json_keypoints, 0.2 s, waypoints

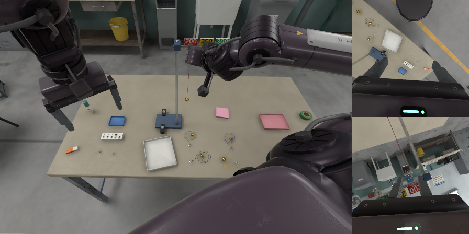R 507 -378 497, 85 -26 -46, 42 86 30, 36. L 443 -20 497, 0 0 -100, 0 100 0, 110. Camera 117 -44 818, 51 -34 -79, -55 -84 0
{"right": {"points": [405.7, -347.1, 552.5, 495.5, -402.0, 488.4, 519.3, -353.8, 505.1]}, "left": {"points": [443.0, -20.2, 616.9, 442.9, 45.1, 497.0, 442.8, -84.9, 496.8]}}

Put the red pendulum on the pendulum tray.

{"right": {"points": [422.5, -352.5, 542.4, 512.3, -407.3, 478.2, 536.0, -359.2, 494.9]}, "left": {"points": [443.7, -20.5, 616.7, 443.7, 44.6, 496.8, 443.6, -85.4, 496.6]}}
